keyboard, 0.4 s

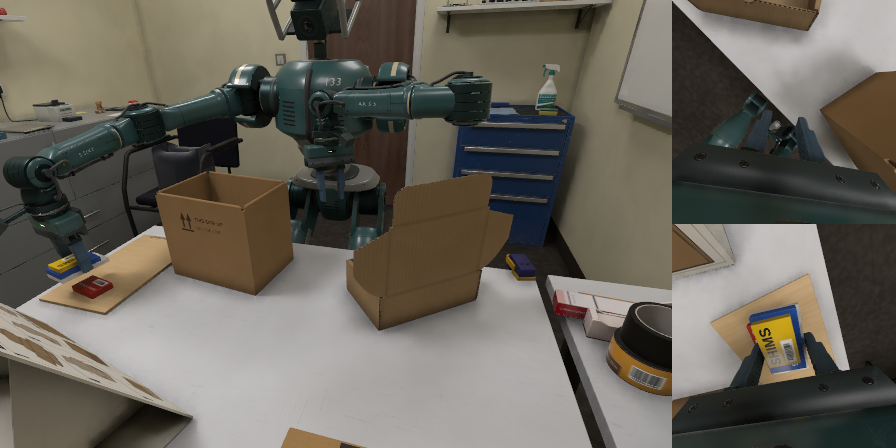R -566 406 679, 5 100 8, -88 0 47, 55. L -17 320 829, 5 99 -15, -95 0 -31, 34. Base. Camera 478, -1 43 90, 100 2 0

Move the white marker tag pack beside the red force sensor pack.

R> d18 f27 s7 q1 x3
